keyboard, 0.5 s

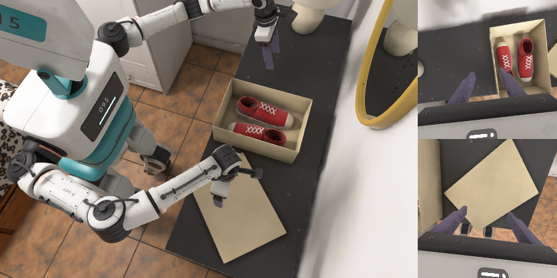R 9 958 266, -1 100 1, -34 1 -94, 112. L 190 869 717, 24 97 -9, -35 0 -94, 68. Camera 1133, -4 91 42, 100 5 0

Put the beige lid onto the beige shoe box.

R> d28 f81 s22 x26
